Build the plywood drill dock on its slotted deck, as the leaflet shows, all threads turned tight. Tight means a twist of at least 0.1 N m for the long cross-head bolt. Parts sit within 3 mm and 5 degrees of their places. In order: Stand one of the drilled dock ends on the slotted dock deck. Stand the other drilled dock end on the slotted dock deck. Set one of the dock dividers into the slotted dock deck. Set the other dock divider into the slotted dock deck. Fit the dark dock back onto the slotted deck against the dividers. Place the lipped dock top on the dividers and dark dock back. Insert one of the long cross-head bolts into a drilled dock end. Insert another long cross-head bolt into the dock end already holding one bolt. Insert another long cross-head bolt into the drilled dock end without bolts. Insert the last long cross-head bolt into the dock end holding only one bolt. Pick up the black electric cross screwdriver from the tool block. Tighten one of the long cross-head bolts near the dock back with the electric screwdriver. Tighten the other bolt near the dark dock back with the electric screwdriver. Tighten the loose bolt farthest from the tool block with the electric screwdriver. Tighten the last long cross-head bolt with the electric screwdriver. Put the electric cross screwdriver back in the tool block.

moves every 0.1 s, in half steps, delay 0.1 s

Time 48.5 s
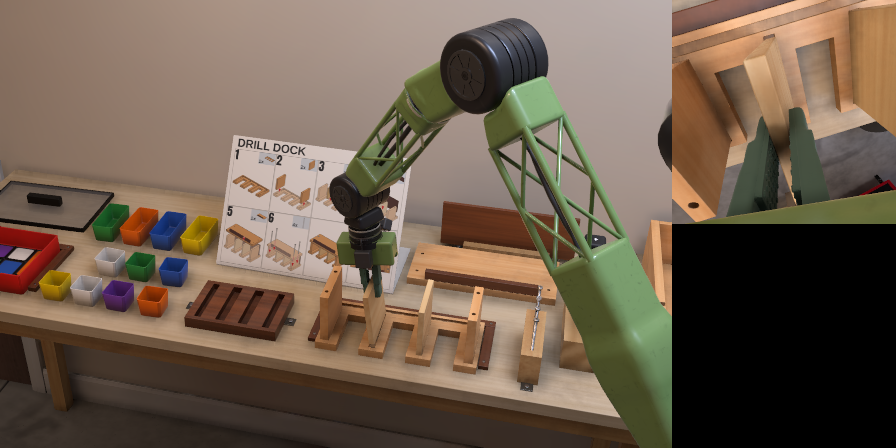C531 R521780636513599492596485475011e559629582

R497502504
R497500504
R501500504501500506500
R506500501503500513500
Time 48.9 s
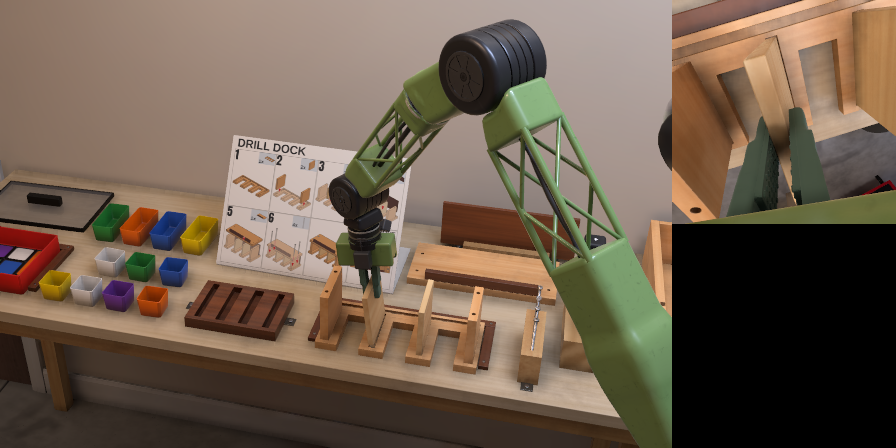C531 R520780637513599492596485475011e559630582

R510502500505500517500
R511504498507502514500
R507506497508500510500
R503506496507500506500
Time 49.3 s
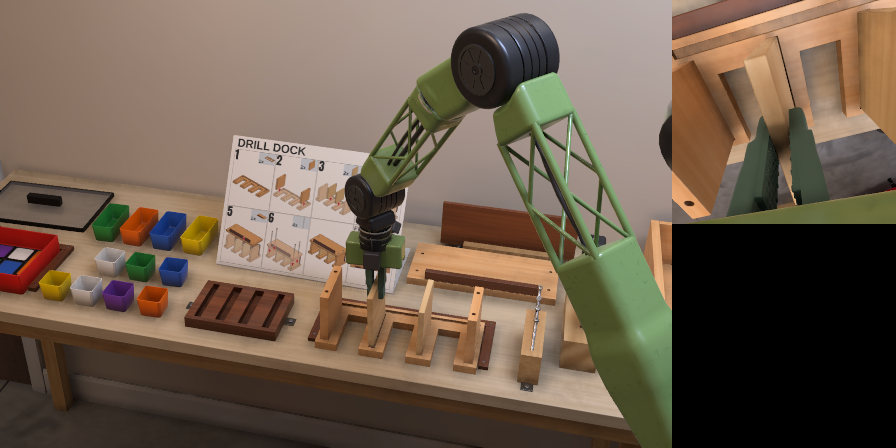C531 R522781636502600496597497474011e564626581

R500508498505500503500
R500510500504500501500
hold
hold
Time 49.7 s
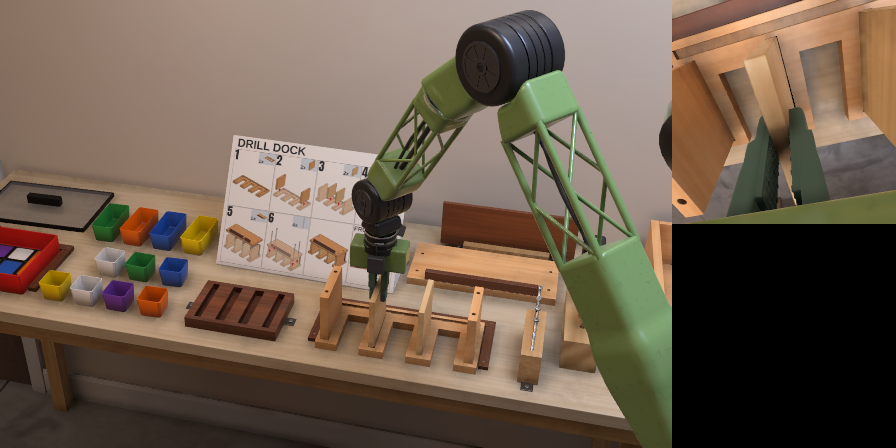C531 R523782635500600499597500475011e564626581

hold
R498500502502500500515
hold
hold
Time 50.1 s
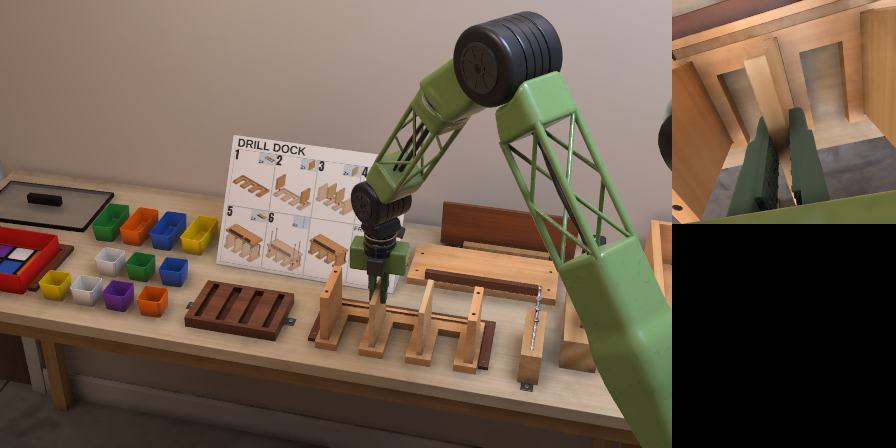C531 R522782636500600500597499475017e564626581

hold
R500498500
R500490500
R500478500
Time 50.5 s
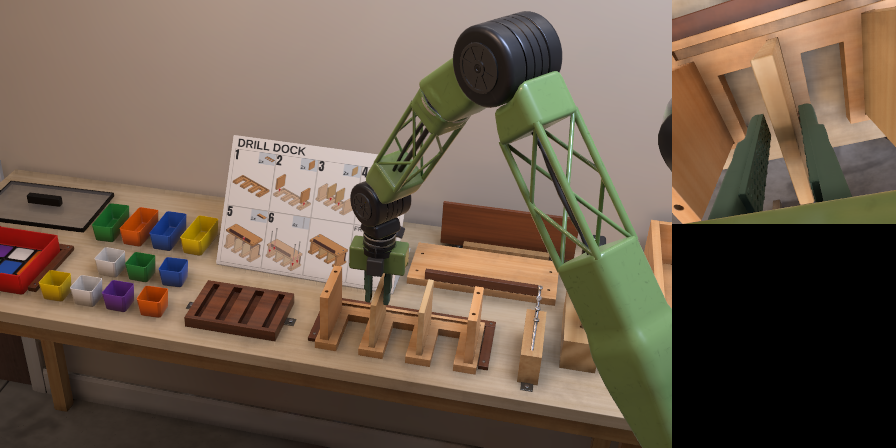C531 R522782636500600500597500475026e564626580

R500458500
R500440500
R500430498
R500434500
